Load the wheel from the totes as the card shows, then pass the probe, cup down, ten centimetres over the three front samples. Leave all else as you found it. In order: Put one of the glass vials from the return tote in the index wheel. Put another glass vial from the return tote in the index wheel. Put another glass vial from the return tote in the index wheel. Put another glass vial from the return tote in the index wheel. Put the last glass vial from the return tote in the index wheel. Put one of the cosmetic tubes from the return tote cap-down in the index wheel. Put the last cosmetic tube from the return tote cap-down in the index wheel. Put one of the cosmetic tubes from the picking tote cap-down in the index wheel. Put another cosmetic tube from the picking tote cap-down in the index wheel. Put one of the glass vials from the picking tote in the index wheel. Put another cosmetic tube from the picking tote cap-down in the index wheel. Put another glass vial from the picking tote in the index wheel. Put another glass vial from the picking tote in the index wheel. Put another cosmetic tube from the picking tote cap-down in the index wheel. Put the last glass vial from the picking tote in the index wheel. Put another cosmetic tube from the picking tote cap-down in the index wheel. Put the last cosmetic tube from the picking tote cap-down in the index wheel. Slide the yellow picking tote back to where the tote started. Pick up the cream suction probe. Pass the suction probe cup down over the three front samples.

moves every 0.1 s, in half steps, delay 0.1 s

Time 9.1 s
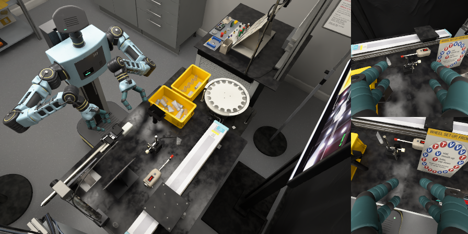C558 R423759401552582476458500409036t519474631i519526631m481526631r481474631e327745397 L464750429548557433419500442075t519545631i519454631m481454631r481546631e471769513

B515574475
B514573476
B514571476
B513569477
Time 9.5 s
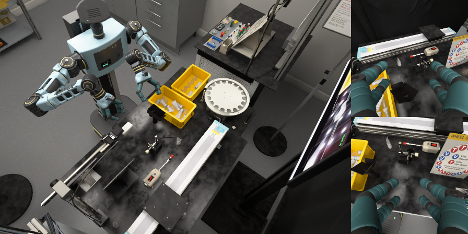C558 R439759417550582472452500412036t519474631i519526631m481526631r481474631e343745420 L482750442543557430415500448075t519545631i519454631m481454631r481546631e495769525

B513566478
B512563479
B512559479
B511555481
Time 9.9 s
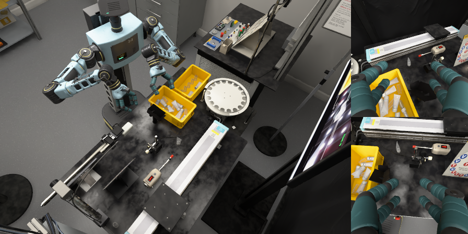C558 R456759432548582469446500416036t519474631i519526631m481526631r481474631e362745444 L501750454538557427411500454075t519545631i519454631m481454631r481546631e522769536

B510551483
B508547484
B508542486
B507537488
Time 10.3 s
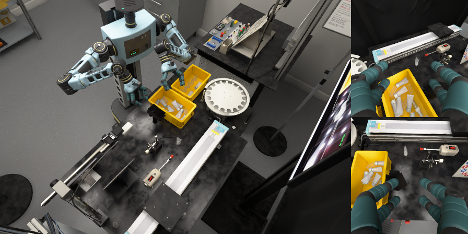C558 R467759440546582467442500419036t519474631i519526631m481526631r481474631e372745455 L513750460534557425409500458075t519545631i519454631m481454631r481546631e535769541

B506532490
B504526491
B504520493
B503514495
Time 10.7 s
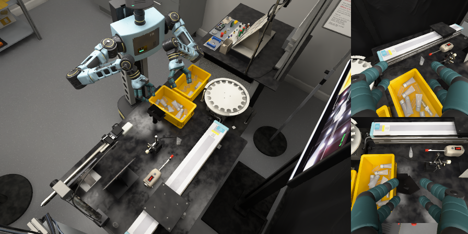C558 R476759446545582465439500420036t519474631i519526631m481526631r481474631e380745463 L522750465532557424408500461075t519545631i519454631m481454631r481546631e546769545

B502509497
hold
hold
hold
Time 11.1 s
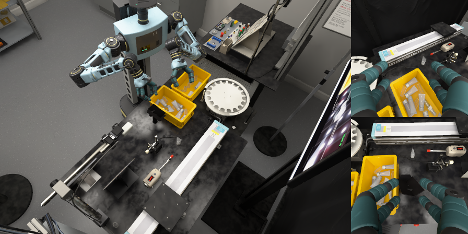C558 R478759448545582465439500421036t519474631i519526631m481526631r481474631e383745466 L524750466531557424407500462075t519545631i519454631m481454631r481546631e550769546

L504516520507500504500t500492500i500509500m500509500r500491500
L512536539514500507500t500488500i500513500m500513500r500487500
L520564566526498511500t500488500i500513500m500513500r500487500
L525584584536498514500t500488500i500512500m500512500r500488500
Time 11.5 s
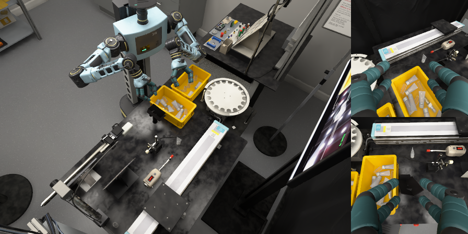C558 R478759447545582465439500421036t519474631i519526631m481526631r481474631e383745466 L524752468530560426407500462063t519539631i519460631m481460631r481540631e550771547

L527602598541498516500t500488500i500512500m500512500r500488500e534540557
L527610606545498518500t500499500i500502500m500502500r500498500e555522573
L529612607546498519500t500495499i500508499m500508499r500492499e565508584
L531612607548498520500t500496500i500505500m500505500r500495500e559506588
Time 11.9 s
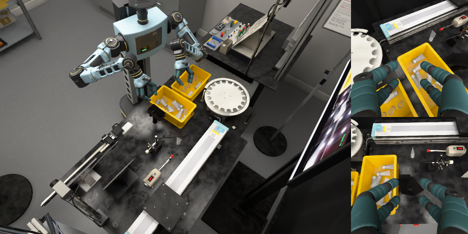C558 R478759447545582465439500421036t519474631i519526631m481526631r481474631e383745466 L528769484525577441408500461038t519526631i519472631m481472631r481528631e556778556

L529610607548498520500t500495500i500505500m500505500r500495500e559494592
L527604601546498519500t500499500i500502500m500502500r500498500e561478593
L522586585538498517500t500495499i500507499m500507499r500493499e552468580
L517562564529498513500t500499500i500501500m500501500r500499500e537472559
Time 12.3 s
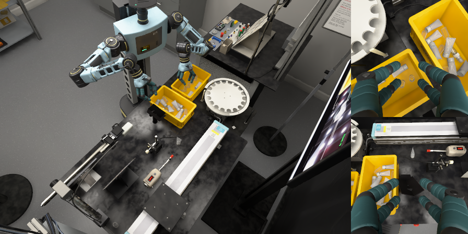C558 R478759447545582465439500421036t519474631i519526631m481526631r481474631e383745466 L533789502516592464408500460030t519523631i519477631m481477631r481523631e566777573

L511536537e520482532
L504516518
hold
L501500503502500501500t500501500
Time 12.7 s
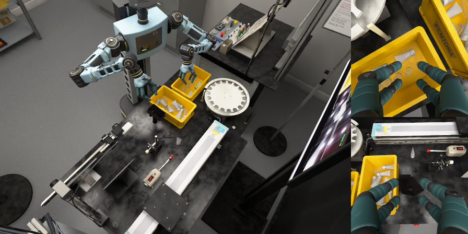C558 R478759448545582465439500421036t519474631i519526631m481526631r481474631e383745466 L535797511511596476408500460027t519522631i519478631m481478631r481522631e571773581

hold
hold
L500514500500512500500
L500532500500522500500
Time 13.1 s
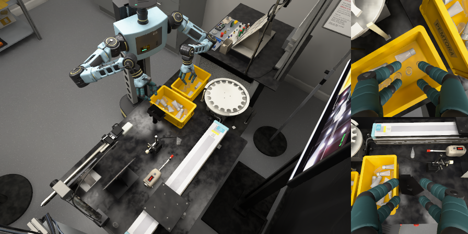C558 R478759447545582465439500421036t519474631i519526631m481526631r481474631e383745466 L535797511511597476408500460028t519523631i519478631m481478631r481522631e571773581

L500558500500524500500
L502574501
L501576503
L501564503
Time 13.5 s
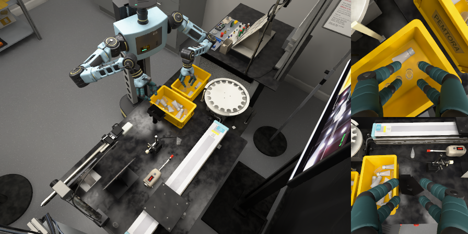C558 R478759448545582465439500421036t519474631i519526631m481526631r481474631e383745466 L535806510508597476404500471028t519523631i519478631m481478631r481522631e571776584

L498540504
hold
hold
L499500502500502500500t500495500i500504500m500504500r500496500
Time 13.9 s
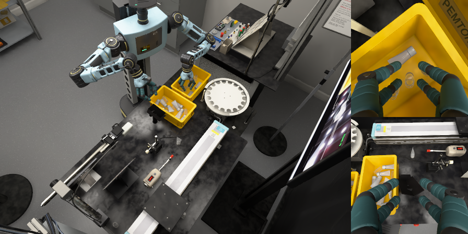C558 R478759447545582465439500421036t519474631i519526631m481526631r481474631e383745466 L536814510508597475404500471028t519523631i519478631m481478631r481522631e570779587

hold
Lt500495500
Lt500495500i500504500m500504500r500496500
Lt500495500i500504500m500504500r500496500
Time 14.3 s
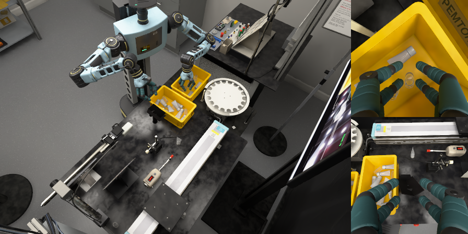C558 R478759447545582465439500421036t519474631i519526631m481526631r481474631e383745466 L535815510508597475404500472021t519518631i519481631m481481631r481519631e570779587

Lt500495500
Lt500495500i500504500m500504500r500496500
Lt500495500i500504500m500504500r500496500
Lt500495500
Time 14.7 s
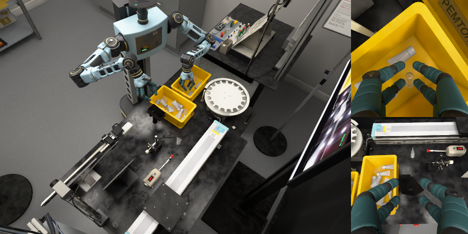C558 R478759448545582465439500421036t519474631i519526631m481526631r481474631e383745466 L535815510508597475404500472011t519512631i519485631m481485631r481515631e570779587

Lt500495500i500504501m500504501r500496501
Lt500495500i500504501m500504501r500496501
Li500504500m500499500r500501500
Li500505500
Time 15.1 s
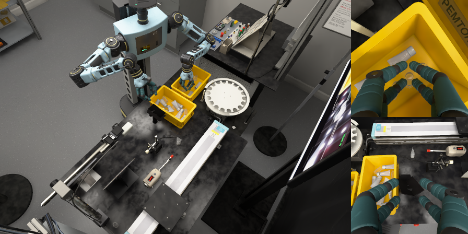C558 R478759448545582465439500421036t519474631i519526631m481526631r481474631e383745466 L535814510508597475404500472001t519506631i519489631m481488632r481512632e570779587

Lt500499499i500503499m500504498r500496498
Lt500496498i500507497m500510497r500490497
Li500505497m500508498r500492498
Lt500497499
Li500504498
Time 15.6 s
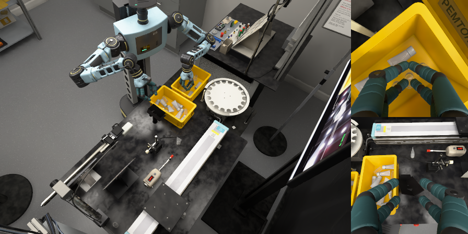C558 R478759447545582465439500421036t519474631i519526631m481526631r481474631e383745466 L535814510508597475404500472000t519505631i519492631m481492630r481508630e570779587

hold
Lt500502500i500500499m500499500r500502500
Lt500511500i500492500m500491501r500509501
Lt500517500i500486500m500485501r500515501
Lt500515500m500484501r500515501
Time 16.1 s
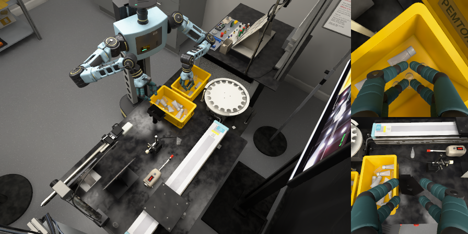C558 R478759447545582465439500421036t519474631i519526631m481526631r481474631e383745466 L535814510508597476404500472011t519514631i519486631m481487631r481514631e570779587

hold
Lm500496500r500504500
hold
L499496502
L499480502
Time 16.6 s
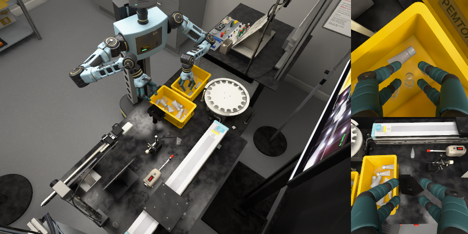C558 R478759448545582465439500421036t519474631i519526631m481526631r481474631e383745466 L535815510508597475404500472028t519522631i519478631m481477631r481523631e570779587

L499460502
L499440502
L499428502e509474478
L499432502e509472478
